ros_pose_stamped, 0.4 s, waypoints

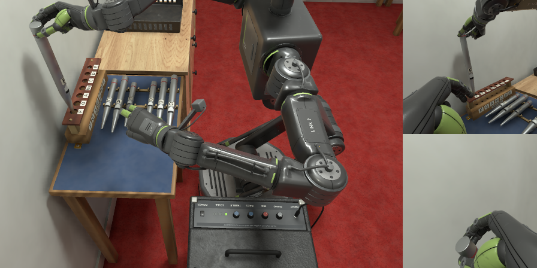R 693 88 1223, 88 33 -35, 36 -93 2, 24, tips 15 28 124, 24 66 125, 6 67 126, -10 42 56, -22 41 51. L 443 276 1050, 14 -63 -76, -82 36 -45, 69, tips 15 -5 124, 24 -88 126, 6 -89 125, -10 -40 66, -21 -39 60. Base. Camera 356 858 1717, -8 -61 -79, -99 11 1
right_pose: {position: {x: 0.6927, y: 0.0875, z: 1.2230}, orientation: {x: -0.806, y: -0.153, z: -0.563, w: 0.097}}
right_gripper: {position: 0.0236}
right_thumb: {thumb_x: 0.0152, thumb_y: 0.0280, thumb_z: 0.1244}
right_index: {index_x: 0.0237, index_y: 0.0664, index_z: 0.1249}
right_middle: {middle_x: 0.0059, middle_y: 0.0668, middle_z: 0.1256}
right_ring: {ring_x: -0.0104, ring_y: 0.0422, ring_z: 0.0561}
right_little: {little_x: -0.0219, little_y: 0.0410, little_z: 0.0511}
left_pose: {position: {x: 0.4426, y: 0.2758, z: 1.0501}, orientation: {x: 0.461, y: -0.818, z: 0.331, w: 0.099}}
left_gripper: {position: 0.0686}
left_thumb: {thumb_x: 0.0147, thumb_y: -0.0049, thumb_z: 0.1242}
left_index: {index_x: 0.0237, index_y: -0.0885, index_z: 0.1255}
left_middle: {middle_x: 0.0060, middle_y: -0.0886, middle_z: 0.1254}
left_ring: {ring_x: -0.0099, ring_y: -0.0403, ring_z: 0.0657}
left_little: {little_x: -0.0215, little_y: -0.0389, little_z: 0.0598}
base: {forward: 0.0000, left: 0.0000, turn_left: 0.000}

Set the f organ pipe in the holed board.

right_pose: {position: {x: 0.6924, y: 0.0877, z: 1.1998}, orientation: {x: -0.807, y: -0.156, z: -0.561, w: 0.093}}
right_gripper: {position: 0.0089}
right_thumb: {thumb_x: 0.0175, thumb_y: 0.0496, thumb_z: 0.1175}
right_index: {index_x: 0.0225, index_y: 0.0573, index_z: 0.1223}
right_middle: {middle_x: 0.0055, middle_y: 0.0552, middle_z: 0.1214}
right_ring: {ring_x: -0.0106, ring_y: 0.0424, ring_z: 0.0558}
right_little: {little_x: -0.0214, little_y: 0.0410, little_z: 0.0510}
left_pose: {position: {x: 0.4426, y: 0.2760, z: 1.0501}, orientation: {x: 0.461, y: -0.818, z: 0.331, w: 0.098}}
left_gripper: {position: 0.0688}
left_thumb: {thumb_x: 0.0147, thumb_y: -0.0050, thumb_z: 0.1242}
left_middle: {middle_x: 0.0060, middle_y: -0.0890, middle_z: 0.1254}
left_ring: {ring_x: -0.0099, ring_y: -0.0403, ring_z: 0.0653}
left_little: {little_x: -0.0213, little_y: -0.0388, little_z: 0.0598}
